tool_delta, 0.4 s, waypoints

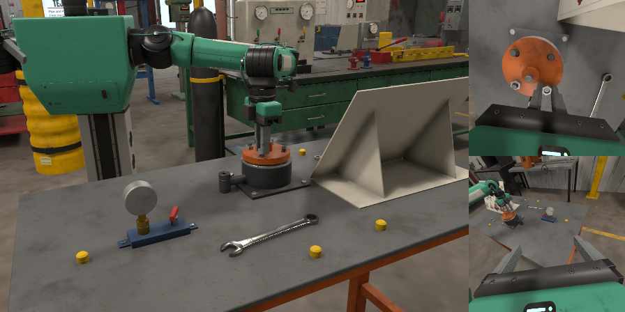R -543 90 902, 75 53 -40, -50 4 -87, 110. L 63 315 910, 0 100 -1, 38 -1 -93, 18. Base. Camera 426, -1 35 94, 100 2 0

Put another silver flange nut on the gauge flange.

R500500500500500500500 L500501500500501609495 B500500500
